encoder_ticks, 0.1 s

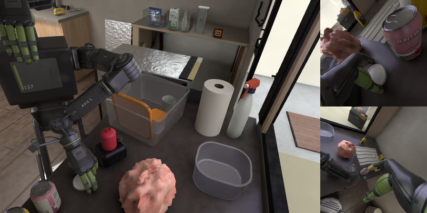R joints 149 10 -89 82 -69 97 -106, 360 35 444, 0 0 -100, 100 0 0, 96, tips 15 -12 123, 21 106 124, 4 106 125, -13 107 122, -28 104 102. L joints 105 19 -121 105 58 -75 116, 514 84 15, 4 2 -100, -93 -35 -4, 88, tips 15 5 125, 23 -96 127, 6 -99 125, -10 -40 65, -21 -39 59. Torso joints 446. Camera 999 99 676, -71 39 -59, 44 90 7
3745,2160,1035,2985,1264,3156,843,96,15,-12,123,21,106,124,4,106,125,-13,107,122,-28,104,102,3241,2269,672,3245,2705,1194,3368,88,15,5,125,23,-96,127,6,-99,125,-10,-40,65,-21,-39,59,446

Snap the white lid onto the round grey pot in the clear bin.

3745,2160,1034,2984,1264,3156,842,96,15,-12,123,21,106,124,4,106,125,-13,107,122,-28,104,102,3240,2270,674,3244,2707,1192,3367,81,16,-4,126,23,-99,126,6,-96,125,-10,-41,63,-21,-39,57,445
